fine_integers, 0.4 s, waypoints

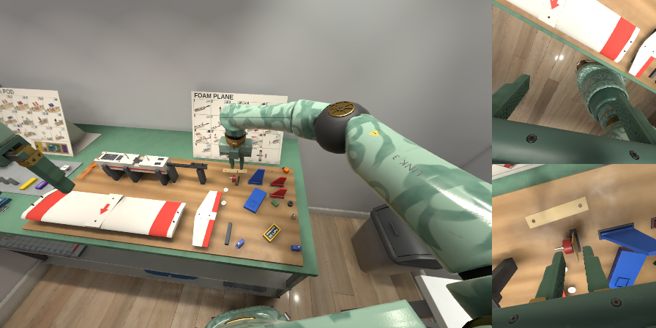R 588 -37 100, 0 1 -100, -26 -97 -1, 24. L 365 342 329, 0 0 -100, 0 -100 0, 110. Base. Head -8 46. Camera 150 -11 565, 69 -10 -72, -14 -99 0
58797,-3665,9978,-31085,4136,23,2425,36496,34194,32949,31374,62,10,11000,0,0,0,-1382,8054

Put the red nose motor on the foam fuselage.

57926,-3471,8378,-31160,4148,24,2425,36480,34168,32966,31378,62,13,11000,0,-1,0,-1377,8062
